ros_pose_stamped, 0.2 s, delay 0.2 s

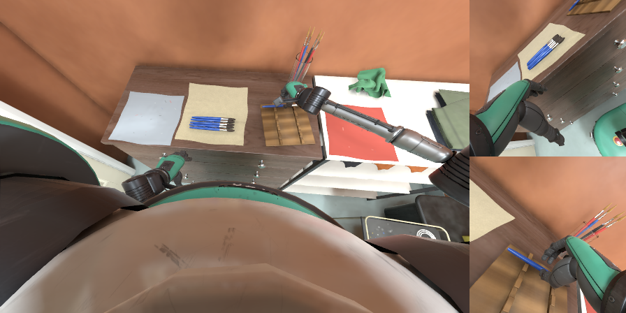R 561 -128 196, 22 5 -97, 95 20 22, 18, tips 15 31 124, 24 63 126, 6 63 125, -10 41 66, -22 39 59. L 204 218 167, 0 0 -100, -100 0 0, 96, tips 15 12 123, 21 -106 124, 4 -106 125, -13 -107 122, -28 -104 102. Base. Head 9 66. Camera 72 9 720, 38 6 -92, 15 -99 0
right_pose: {position: {x: 0.5610, y: -0.1276, z: 0.1965}, orientation: {x: 0.626, y: 0.771, z: 0.088, w: 0.070}}
right_gripper: {position: 0.0177}
right_thumb: {thumb_x: 0.0151, thumb_y: 0.0307, thumb_z: 0.1240}
right_index: {index_x: 0.0243, index_y: 0.0634, index_z: 0.1259}
right_middle: {middle_x: 0.0062, middle_y: 0.0634, middle_z: 0.1255}
right_ring: {ring_x: -0.0097, ring_y: 0.0406, ring_z: 0.0656}
right_little: {little_x: -0.0215, little_y: 0.0393, little_z: 0.0593}
left_pose: {position: {x: 0.2041, y: 0.2177, z: 0.1673}, orientation: {x: -0.707, y: 0.707, z: 0.000, w: 0.000}}
left_gripper: {position: 0.0960}
left_thumb: {thumb_x: 0.0150, thumb_y: 0.0120, thumb_z: 0.1231}
left_index: {index_x: 0.0211, index_y: -0.1056, index_z: 0.1242}
left_middle: {middle_x: 0.0040, middle_y: -0.1062, middle_z: 0.1253}
left_ring: {ring_x: -0.0126, ring_y: -0.1069, ring_z: 0.1215}
left_little: {little_x: -0.0282, little_y: -0.1044, little_z: 0.1022}
base: {forward: 0.0000, left: 0.0000, turn_left: 0.000}
head: {pan: 0.150, tilt: 1.148}

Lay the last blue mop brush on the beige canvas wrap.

right_pose: {position: {x: 0.5612, y: -0.1284, z: 0.1871}, orientation: {x: 0.626, y: 0.771, z: 0.088, w: 0.070}}
right_thumb: {thumb_x: 0.0153, thumb_y: 0.0308, thumb_z: 0.1240}
right_index: {index_x: 0.0243, index_y: 0.0627, index_z: 0.1259}
right_ring: {ring_x: -0.0097, ring_y: 0.0406, ring_z: 0.0654}
right_little: {little_x: -0.0213, little_y: 0.0393, little_z: 0.0594}
left_pose: {position: {x: 0.2041, y: 0.2178, z: 0.1673}, orientation: {x: -0.707, y: 0.707, z: 0.000, w: 0.000}}
head: {pan: 0.147, tilt: 1.147}
